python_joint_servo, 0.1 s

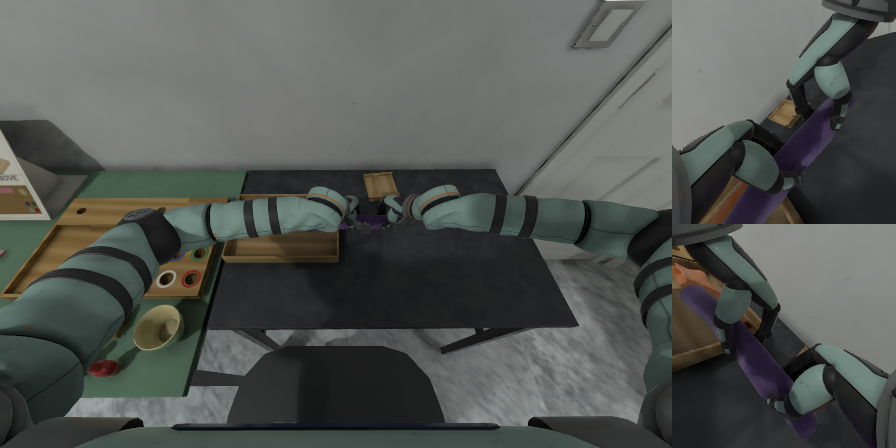R joints 61 58 -76 111 49 -53 88, 486 -125 859, -3 21 -98, 96 27 3, 12, tips 13 26 104, 18 49 105, 3 52 105. L joints 63 27 -71 97 48 -75 99, 484 -50 859, -2 -21 -98, -97 25 -4, 14, tips 13 -25 105, 18 -51 106, 3 -52 105. Torso joints 269. Base. Head 0 50. Camera 121 -1 1385, 56 0 -83, 0 -100 0
right.servo_j([1.063, 1.018, -1.335, 1.940, 0.857, -0.919, 1.539])
right.gripper.move(0.012)
right.move_thumb(0.013, 0.026, 0.104)
right.move_index(0.018, 0.049, 0.105)
right.move_middle(0.003, 0.052, 0.105)
left.servo_j([1.097, 0.473, -1.242, 1.698, 0.844, -1.308, 1.729])
left.gripper.move(0.014)
left.move_thumb(0.013, -0.025, 0.105)
left.move_index(0.018, -0.051, 0.106)
left.move_middle(0.003, -0.052, 0.105)
torso.move(0.269)
base.move(0.000, 0.000, 0.000)
head.move(-0.001, 0.874)

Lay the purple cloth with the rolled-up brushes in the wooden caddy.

right.servo_j([1.084, 0.878, -1.328, 1.914, 0.844, -1.046, 1.639])
right.move_thumb(0.013, 0.027, 0.104)
right.move_middle(0.003, 0.052, 0.106)
left.servo_j([1.065, 0.627, -1.245, 1.808, 0.854, -1.253, 1.697])
left.gripper.move(0.012)
left.move_thumb(0.013, -0.027, 0.104)
left.move_index(0.018, -0.049, 0.105)
